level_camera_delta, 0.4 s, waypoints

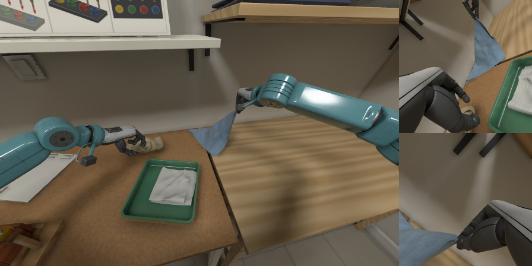R 163 269 501, -5 93 37, -12 -37 92, 0, tips 12 43 125, 16 52 126, 6 45 63. L -231 357 359, 16 97 21, -59 26 -76, 15, tips 15 -26 124, 15 -68 125, 6 -44 74. Base. Head -12 38. Camera 499, 0 62 79, 100 0 0

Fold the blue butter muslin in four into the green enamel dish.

R540470470498502500500t507532484i507466482m500500500 L500500500500501500501t500501500i500500500m500500500 E499500
